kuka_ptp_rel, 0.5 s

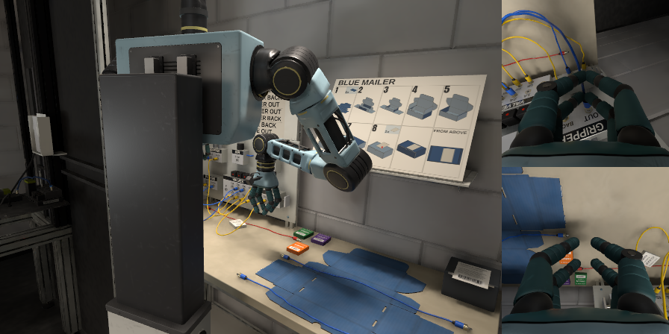R joints 24 31 -61 116 37 -99 -7, 329 -86 166, 0 0 -100, 30 95 0, 15, tips 19 -16 131, 19 15 131, -19 16 131, -19 -15 131. L joints 42 23 -19 70 19 -92 -112, 617 344 257, 25 17 -95, 45 85 27, 0, tips 19 6 130, 19 -4 130, -19 -8 131, -19 6 130. Torso joints 933. Base. Camera -605 -425 520, 90 38 -21, 39 -92 2

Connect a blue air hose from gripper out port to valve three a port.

R: PTP_REL {A1 0.04, A2 -0.02, A3 0.03, A4 -0.11, A5 0.05, A6 0.03, A7 -0.07}
R: GRIP(14.8)
L: PTP_REL {A1 1.29, A2 -0.71, A3 -0.42, A4 -2.11, A5 -0.29, A6 0.69, A7 -0.23}
L: SET_thumb({thumb_x 0.0, thumb_y -2.5, thumb_z -1.8})
L: SET_index({index_x 0.0, index_y 4.0, index_z -3.0})
L: SET_middle({middle_x 0.0, middle_y 2.8, middle_z -2.4})
L: SET_ring({ring_x 0.0, ring_y -2.8, ring_z -2.1})
